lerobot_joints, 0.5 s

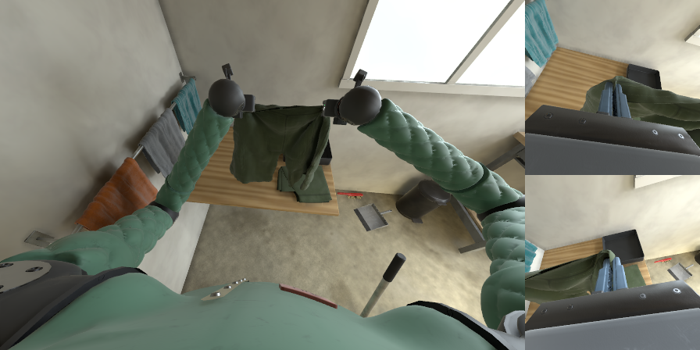R joints 52 47 -50 135 25 -92 62, 716 -183 1338, 82 1 -57, 1 -100 0, 4. L joints 34 20 -27 134 7 -104 35, 718 137 1338, 82 -1 -57, -1 -100 1, 4. Torso joints 934. Base. Head 6 52. Camera 136 8 1686, 61 6 -79, 10 -100 0
{"right_j1.pos": 51.8, "right_j2.pos": 47.4, "right_j3.pos": -49.7, "right_j4.pos": 134.9, "right_j5.pos": 25.4, "right_j6.pos": -92.4, "right_j7.pos": 62.4, "right_grip.pos": 4, "left_j1.pos": 33.6, "left_j2.pos": 20.5, "left_j3.pos": -27.3, "left_j4.pos": 133.6, "left_j5.pos": 7.4, "left_j6.pos": -104.2, "left_j7.pos": 34.9, "left_grip.pos": 4, "t1.pos": 933.5, "forward.pos": 0.0, "left.pos": 0.0, "turn_left.pos": 0.0, "pan.pos": 5.6, "tilt.pos": 51.7}

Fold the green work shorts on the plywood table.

{"right_j1.pos": 51.7, "right_j2.pos": 47.5, "right_j3.pos": -49.8, "right_j4.pos": 134.4, "right_j5.pos": 25.1, "right_j6.pos": -92.2, "right_j7.pos": 62.5, "right_grip.pos": 0, "left_j1.pos": 33.8, "left_j2.pos": 20.4, "left_j3.pos": -27.7, "left_j4.pos": 133.0, "left_j5.pos": 6.9, "left_j6.pos": -104.1, "left_j7.pos": 34.8, "left_grip.pos": 5, "t1.pos": 933.6, "forward.pos": -29.2, "left.pos": 31.6, "turn_left.pos": -0.1, "pan.pos": 5.6, "tilt.pos": 51.7}
